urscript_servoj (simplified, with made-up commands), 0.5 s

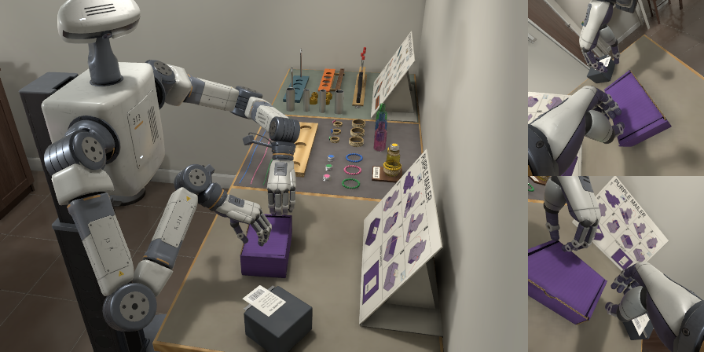R joints 29 32 -57 140 2 -100 54, 420 -89 957, 19 -4 -98, 97 15 19, 28, tips 15 25 124, 21 68 126, 4 68 125, -13 69 121, -27 71 109. L joints 53 43 -63 111 83 -65 -29, 451 70 939, 0 -2 -100, -7 100 -2, 14, tips 15 -34 123, 21 -63 125, 4 -63 125, -12 -64 122, -27 -66 110. Torso joints 741. Base. Camera 674 -1061 1765, -19 83 -53, 98 20 -3
right: servoj([0.5004, 0.5611, -0.9868, 2.4382, 0.0310, -1.7437, 0.9489])
right: rq_move(181)
right: set_thumb([0.015, 0.025, 0.124])
right: set_index([0.021, 0.068, 0.126])
right: set_middle([0.004, 0.068, 0.125])
right: set_ring([-0.013, 0.069, 0.121])
right: set_little([-0.027, 0.071, 0.109])
left: servoj([0.9181, 0.7543, -1.0947, 1.9431, 1.4477, -1.1303, -0.5058])
left: rq_move(217)
left: set_thumb([0.015, -0.034, 0.123])
left: set_index([0.021, -0.063, 0.125])
left: set_middle([0.004, -0.063, 0.125])
left: set_ring([-0.012, -0.064, 0.122])
left: set_little([-0.027, -0.066, 0.110])
set_torso([0.741])
set_base([0.000, 0.000, 0.0000])

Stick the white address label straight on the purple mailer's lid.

right: servoj([0.3714, 0.5965, -1.1858, 2.4641, -0.5555, -1.8087, 1.1365])
right: set_ring([-0.013, 0.070, 0.121])
left: servoj([0.9168, 0.7527, -1.0950, 1.9399, 1.4502, -1.1302, -0.5079])
left: rq_move(208)
left: set_thumb([0.015, -0.030, 0.124])
left: set_index([0.021, -0.064, 0.125])
left: set_little([-0.028, -0.066, 0.110])
set_base([0.000, 0.000, -0.0002])
